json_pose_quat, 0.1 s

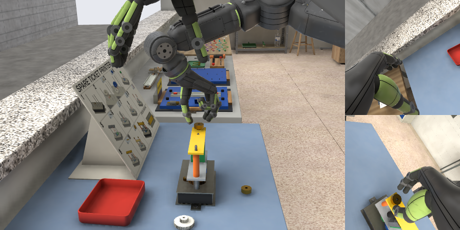R 495 -346 168, -1 0 -100, -89 -45 1, 34, tips 15 22 124, 24 71 125, 6 71 125, -10 40 66, -21 39 60. L 551 67 410, 0 0 -100, -100 0 0, 96, tips 15 12 123, 21 -106 124, 4 -106 125, -13 -107 122, -28 -104 102. Base. Camera 503 619 513, 6 -94 -33, -100 -5 -3
{"right": {"position": [0.495, -0.346, 0.168], "rotation": [0.001, 0.852, -0.524, -0.004], "gripper": 0.034, "thumb": [0.015, 0.022, 0.124], "index": [0.024, 0.071, 0.125], "middle": [0.006, 0.071, 0.125], "ring": [-0.010, 0.040, 0.066], "little": [-0.021, 0.039, 0.060]}, "left": {"position": [0.551, 0.067, 0.410], "rotation": [0.000, 0.707, -0.707, -0.001], "gripper": 0.096, "thumb": [0.015, 0.012, 0.123], "index": [0.021, -0.106, 0.124], "middle": [0.004, -0.106, 0.125], "ring": [-0.013, -0.107, 0.122], "little": [-0.028, -0.104, 0.102]}, "base": [0.000, 0.000, 0.000]}

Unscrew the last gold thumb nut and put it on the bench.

{"right": {"position": [0.495, -0.347, 0.166], "rotation": [0.001, 0.853, -0.522, -0.004], "middle": [0.006, 0.072, 0.125]}, "left": {"rotation": [0.001, 0.707, -0.707, -0.001]}}
